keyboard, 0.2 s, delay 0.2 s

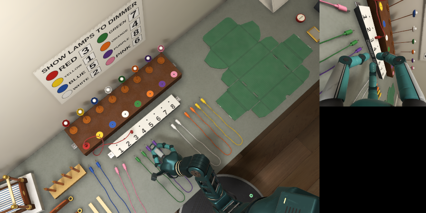R -22 1345 239, -58 53 62, 30 -57 77, 20, tips 0 -18 153, 16 9 152, -16 9 152. Base. Camera 2211, 0 96 30, 100 0 0

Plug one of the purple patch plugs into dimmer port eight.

> d6 f11 k2 e2
